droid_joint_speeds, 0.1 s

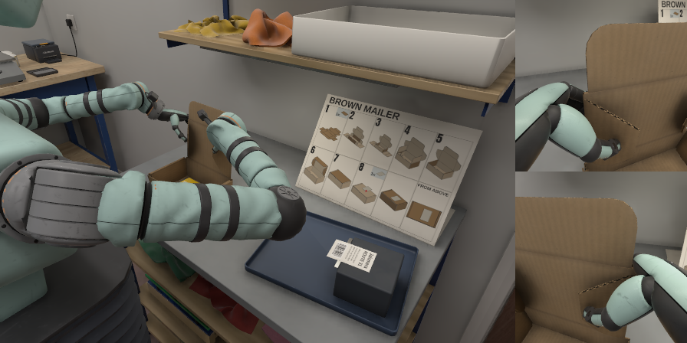R joints 65 46 -54 105 63 -60 114, 558 -12 952, -1 71 -70, 99 -10 -11, 19, tips 12 23 104, 17 54 105, 3 56 105. L joints 53 56 -40 102 85 -56 81, 564 120 950, -9 -71 -70, -99 0 12, 27, tips 12 -19 104, 18 -62 105, 4 -54 105. Torso joints 225. Base. Camera -60 -647 1415, 66 53 -52, 62 -78 -1

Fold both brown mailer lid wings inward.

[0.13, -0.09, -0.04, -0.12, 0.22, -0.35, 0.42, 0.95, 0.001, 0.026, 0.000, 0.001, -0.019, 0.001, 0.000, -0.013, 0.000, 0.18, -0.02, -0.12, -0.07, 0.06, -0.30, 0.48, 0.80, 0.001, -0.011, -0.003, 0.000, 0.007, -0.010, 0.000, 0.012, -0.006, 0.000, 0.000, 0.000, 0.00]
